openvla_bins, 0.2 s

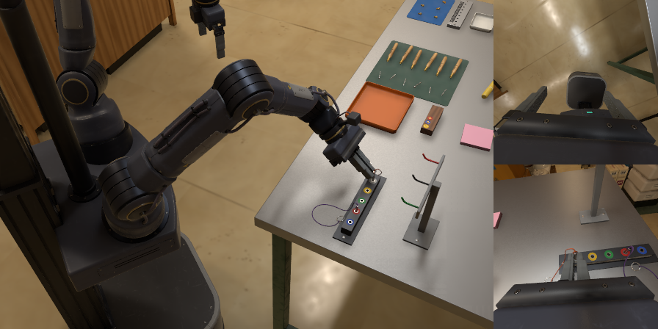R 300 18 1328, 67 72 18, -54 63 -55, 5. L -95 -330 1454, 4 67 74, 44 65 -62, 110. Camera 1055, -4 -67 -74

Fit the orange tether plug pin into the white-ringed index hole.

128 129 129 128 128 128 1 128 128 128 128 128 128 255
